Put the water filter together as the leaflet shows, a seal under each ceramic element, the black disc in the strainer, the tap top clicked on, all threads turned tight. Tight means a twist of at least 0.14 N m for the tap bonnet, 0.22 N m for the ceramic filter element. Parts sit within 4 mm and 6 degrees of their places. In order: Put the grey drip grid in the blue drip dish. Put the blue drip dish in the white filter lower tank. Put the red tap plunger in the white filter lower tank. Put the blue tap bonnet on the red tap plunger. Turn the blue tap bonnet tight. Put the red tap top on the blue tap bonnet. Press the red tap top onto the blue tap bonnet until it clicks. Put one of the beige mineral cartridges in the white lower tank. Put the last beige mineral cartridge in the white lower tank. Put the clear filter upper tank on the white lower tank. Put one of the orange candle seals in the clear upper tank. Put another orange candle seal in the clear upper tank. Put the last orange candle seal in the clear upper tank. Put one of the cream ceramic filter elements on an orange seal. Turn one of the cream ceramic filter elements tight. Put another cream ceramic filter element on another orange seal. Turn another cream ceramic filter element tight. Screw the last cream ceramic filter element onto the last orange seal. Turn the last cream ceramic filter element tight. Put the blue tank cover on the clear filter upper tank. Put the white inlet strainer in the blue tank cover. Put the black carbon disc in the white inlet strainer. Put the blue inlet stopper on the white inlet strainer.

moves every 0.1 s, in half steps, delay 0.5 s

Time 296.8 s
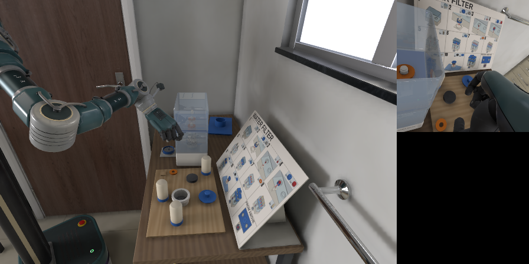C530 R470621430513598516581499441028t516518606i516577608m506544574r490540566l479539560e409568362

R498552501
R498552499
R496554501
R496554501
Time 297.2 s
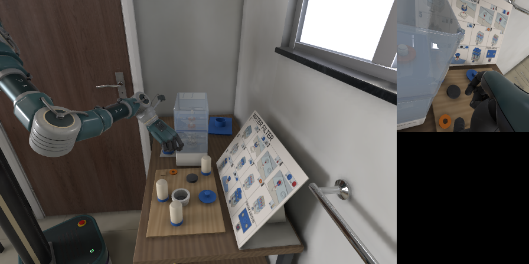C530 R470633430513598516581499442028t516518606i516577608m506544574r490540566l479539560e407573363

R498552501e496516515
R498542499
R498530499
R498516499
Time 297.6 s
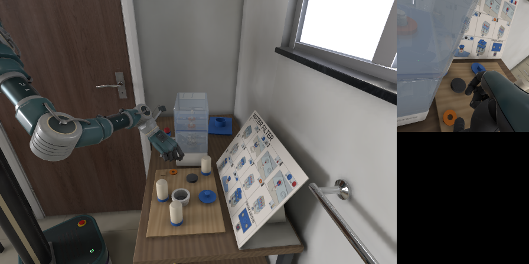C530 R470644430513598516581499442028t516518606i516577608m506544574r490540566l479539560e405578366

hold
R498500501
hold
hold
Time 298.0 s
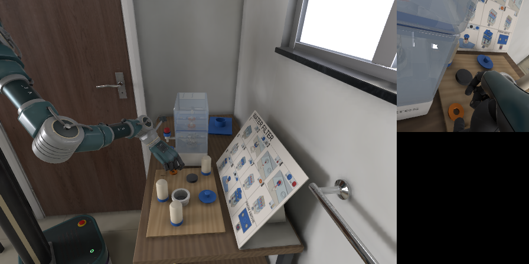C530 R470655430513598516581499442028t516518606i516577608m506544574r490540566l479539560e404581369

hold
R498500501
R498504501
R498508501
R498510501
R498510499
R496510499
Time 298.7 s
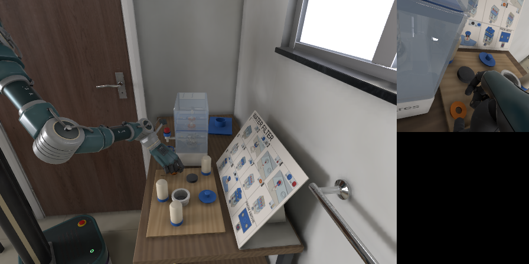C530 R470656430513598516581499442028t516518606i516577608m506544574r490540566l479539560e403582369

R496508499
R498508501
R498508501
R498510501
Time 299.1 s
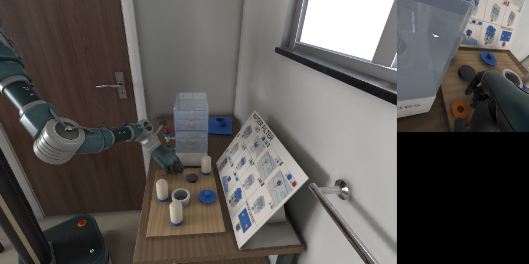C530 R470658431513598516581499442028t516518606i516577608m506544574r490540566l479539560e403583370

R498508499
hold
R498498499t500499500
hold
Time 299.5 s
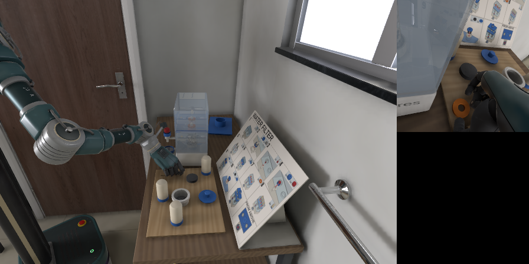C530 R470661430513598516581499442028t516518606i516577608m506544574r490540566l479539560e403584371

hold
hold
hold
hold
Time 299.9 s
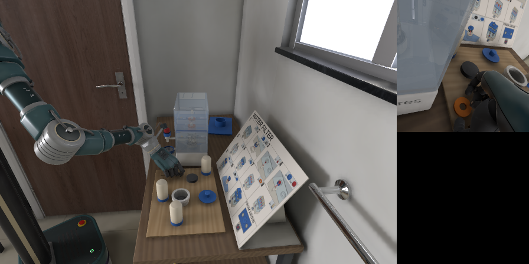C530 R470662430513598516581499442027t516518606i516577608m506544574r490540566l479539560e402584371

Rt501505500i500495500
Rt502511500i501489500
Rt501511500i501488500
Rt501508500i501495500
Rt499498500i500499499
Rt499497499i500497498m500500498r500500498l500501498
Ri500496498m500500497r500500497l500500497
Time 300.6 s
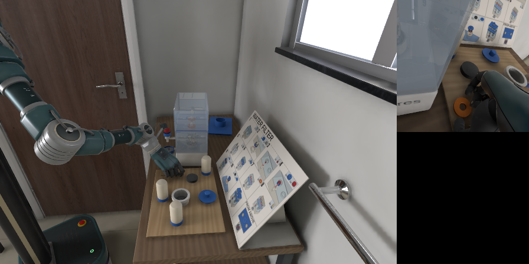C530 R470661430513598516581499442025t516519606i516574608m506544574r490540566l479539560e402584371

R498500501t500502499i501494499m500500497
Ri501496499m500500497r500500497l501500497
R498500501t501504499m500500497r500500497
Ri501495498m500500497l501501498
